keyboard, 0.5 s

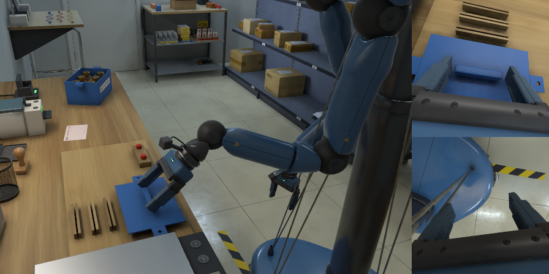R 340 938 1283, -10 99 -3, -65 -4 76, 94. L -135 565 789, -72 64 -27, -36 0 93, 94. Base. Camera 1465, 1 45 89, 100 -2 0

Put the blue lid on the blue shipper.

L> a2 f2 s1 x34
